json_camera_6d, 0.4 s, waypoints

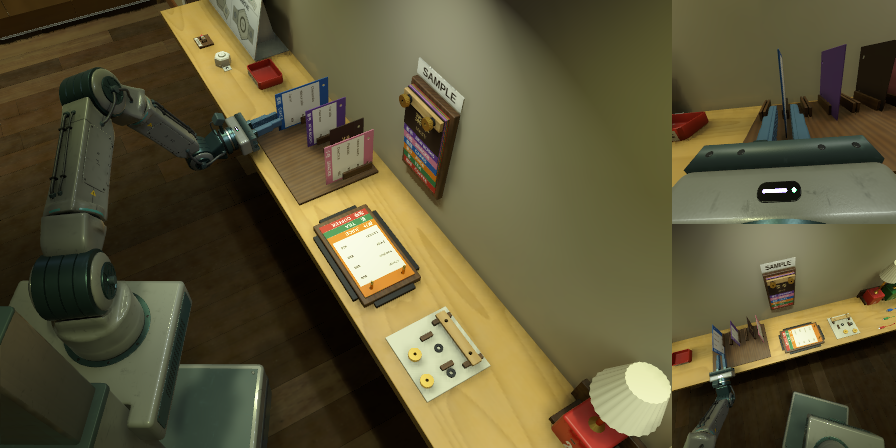R -164 -280 1410, 87 -44 21, 48 70 -53, 18. Base. Camera 984, -1 -61 -79
{"arm": {"position": [-0.164, -0.280, 1.410], "rotation": [-0.083, -0.564, -0.822, 0.478, 0.701, -0.529], "gripper": 0.018}, "base": [0.000, 0.000, 0.000]}

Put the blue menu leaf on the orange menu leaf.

{"arm": {"position": [-0.145, -0.287, 1.419], "rotation": [-0.082, -0.565, -0.821, 0.479, 0.700, -0.530], "gripper": 0.018}, "base": [0.000, 0.000, 0.000]}
